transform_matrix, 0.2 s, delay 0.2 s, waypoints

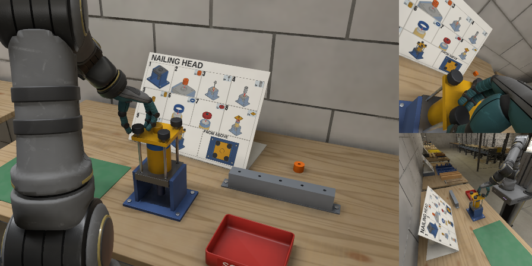R 463 143 222, 0 1 -100, 78 -62 -1, 31, tips 13 18 104, 20 61 106, 5 61 105. Base. Camera -174 -268 605, 82 33 -47, 38 -92 0
matrix: 0.621 0.784 0.000 0.463 0.784 -0.621 0.008 0.143 0.006 -0.005 -1.000 0.222; gripper: 0.031; thumb: 0.013 0.018 0.104; index: 0.020 0.061 0.106; middle: 0.005 0.061 0.105
base: 0.000 0.000 0.000

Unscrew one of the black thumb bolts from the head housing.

matrix: 0.996 -0.090 -0.001 0.462 -0.090 -0.996 0.003 0.143 -0.002 -0.002 -1.000 0.221; thumb: 0.013 0.016 0.105; middle: 0.005 0.062 0.106
